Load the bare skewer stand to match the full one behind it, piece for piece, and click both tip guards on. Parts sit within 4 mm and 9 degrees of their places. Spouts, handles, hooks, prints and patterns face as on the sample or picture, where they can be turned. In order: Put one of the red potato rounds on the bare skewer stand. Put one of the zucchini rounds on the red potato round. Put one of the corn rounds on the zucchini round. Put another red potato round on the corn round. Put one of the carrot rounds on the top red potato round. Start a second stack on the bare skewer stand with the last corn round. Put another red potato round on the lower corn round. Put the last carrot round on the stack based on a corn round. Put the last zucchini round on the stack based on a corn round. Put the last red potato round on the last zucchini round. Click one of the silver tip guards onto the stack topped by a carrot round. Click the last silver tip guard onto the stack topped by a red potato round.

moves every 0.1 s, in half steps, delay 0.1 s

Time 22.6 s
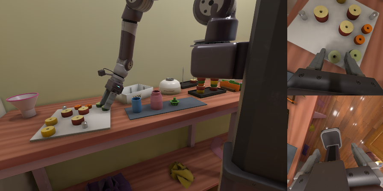C519 R655511389500600500588500452094e645399348 L450565406453584472449500586057e499451407

L501504498
hold
hold
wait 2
L501498498500500500496
hold
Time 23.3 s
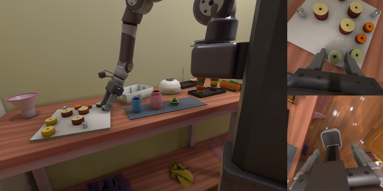C519 R655511389500600500588500452094e645399349 L450567406453584472449500586057e499453407

L501498498500500500496
hold
L501498498502500501496
hold
L503498500500500500496
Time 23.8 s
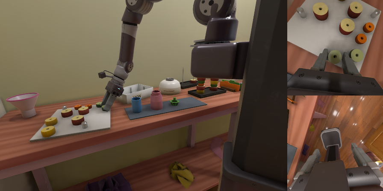C519 R655511389500600500588500452094e645399349 L450567406453584472449500586044e499453407

L503498500
L501498498500500500496
hold
L501498498500500500496
hold
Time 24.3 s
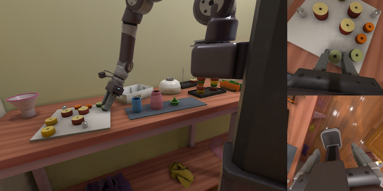C519 R655511389500600500588500452094e645399349 L450567406453584472449500586038e499453407

L501498498500502500496
hold
hold
L501478498
L504454501
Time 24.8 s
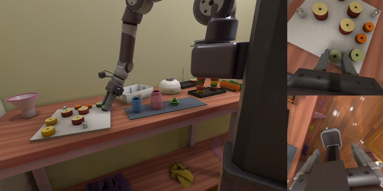C519 R655511389500600500588500452094e645399349 L450566406453584473450500587036e499453407

L517432508500502500500
L533420519500508500500
L550418533500516500500
L563426543498522499500
L572436551498526499500
